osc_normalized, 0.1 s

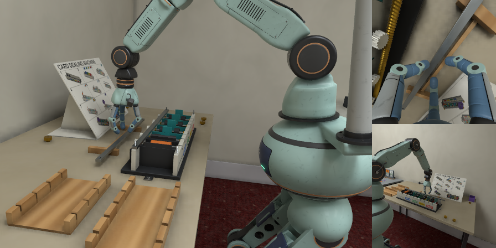R 538 -87 54, 0 0 -100, 100 0 0, 40, tips 0 -19 146, 28 16 147, -28 16 147. Base. Camera 222 853 368, 10 -96 -28, -99 -12 7

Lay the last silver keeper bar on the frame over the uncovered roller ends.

[0.001, 0.003, -0.021, 0.000, 0.000, 0.000, 0.44, 0.000, 0.000, 0.000, 0.000, 0.000, 0.000, 0.000, 0.000, 0.000, 0.000, 0.000, 0.000]
